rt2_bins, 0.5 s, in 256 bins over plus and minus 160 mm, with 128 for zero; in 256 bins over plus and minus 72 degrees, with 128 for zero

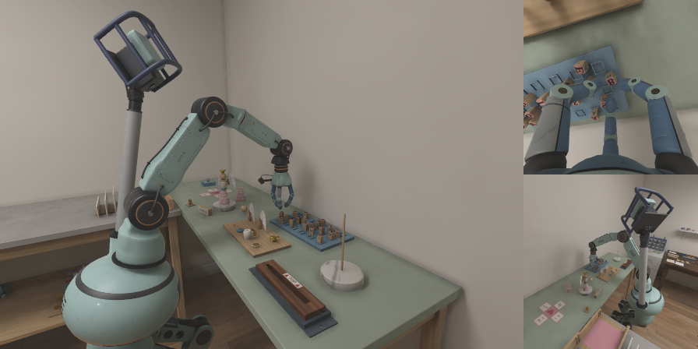R 508 53 76, -1 -1 -100, 69 72 -1, 27, tips 0 -22 146, 18 11 147, -18 10 147. Base. Camera -83 -887 458, 46 86 -22, 88 -47 -2

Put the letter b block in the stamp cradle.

0 128 128 105 128 128 128 206 128 128 128 128 128 128 128 128 128 128 128 128
